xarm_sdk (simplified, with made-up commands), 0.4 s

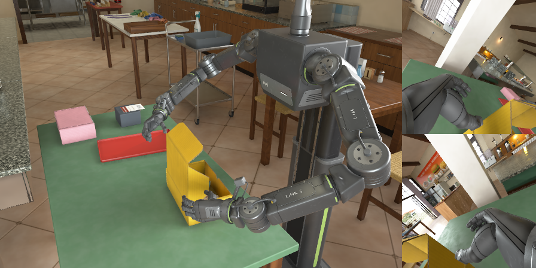R 510 -198 191, -6 97 -25, 99 4 -9, 48, tips 12 9 105, 18 69 105, 4 70 105, -10 70 102, -23 69 93. L 510 221 188, -6 -97 -26, -99 3 9, 51, tips 12 -9 105, 18 -74 106, 3 -70 105, -10 -71 102, -23 -72 92. Base. Camera 791 956 796, -33 -82 -46, -93 37 0
right.set_servo_cartesian([510.3, -197.5, 190.7, -159.6, -74.2, 72.4])
right.set_gripper_position(508)
right.move_thumb(12.4, 8.9, 104.7)
right.move_index(17.6, 69.4, 105.3)
right.move_middle(3.6, 70.0, 105.3)
right.move_ring(-10.2, 70.5, 102.2)
right.move_little(-22.7, 69.1, 93.3)
left.set_servo_cartesian([510.0, 220.8, 188.4, 159.6, -74.2, -72.2])
left.set_gripper_position(537)
left.move_thumb(12.4, -8.7, 104.6)
left.move_index(17.6, -74.4, 105.8)
left.move_middle(3.2, -70.1, 105.1)
left.move_ring(-10.5, -70.6, 102.0)
left.move_little(-23.0, -72.0, 91.8)
base.move(0.0, 0.0, 0.0)

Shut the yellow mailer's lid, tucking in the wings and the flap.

right.set_servo_cartesian([503.2, -171.6, 190.6, -156.9, -74.0, 69.7])
right.set_gripper_position(513)
right.move_thumb(12.4, 8.4, 104.7)
right.move_index(17.5, 69.7, 105.3)
right.move_middle(3.6, 69.8, 105.3)
right.move_ring(-10.3, 70.2, 102.1)
right.move_little(-23.6, 72.4, 92.2)
left.set_servo_cartesian([503.8, 194.0, 189.1, 157.1, -73.9, -69.7])
left.set_gripper_position(527)
left.move_thumb(12.4, -8.1, 104.6)
left.move_index(17.7, -74.0, 105.0)
left.move_middle(3.2, -70.2, 105.1)
left.move_ring(-10.5, -70.4, 102.0)
left.move_little(-23.0, -72.1, 91.7)
base.move(0.1, 0.0, 0.0)
